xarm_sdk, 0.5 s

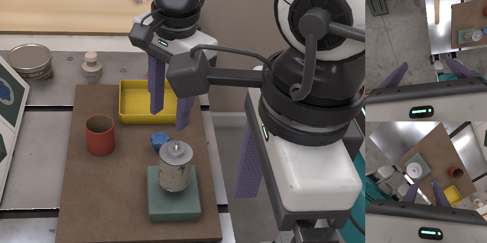R 414 -85 165, 0 0 -100, 71 -71 0, 46. L 357 258 304, 0 0 -100, 0 -100 0, 128. Base. Camera 478 494 685, -11 -73 -68, -99 9 7
right.set_servo_cartesian([414.3, -85.4, 165.0, -179.7, 0.0, 44.9])
right.set_gripper_position(306)
left.set_servo_cartesian([356.8, 258.4, 304.0, -179.9, -0.1, 0.0])
left.set_gripper_position(850)
base.move(0.0, 0.0, 0.0)

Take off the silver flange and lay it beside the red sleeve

right.set_servo_cartesian([405.3, -28.3, 177.4, -179.6, -0.1, 44.9])
left.set_servo_cartesian([356.7, 258.5, 304.0, -180.0, -0.1, 0.0])
base.move(-0.2, 0.0, 0.0)
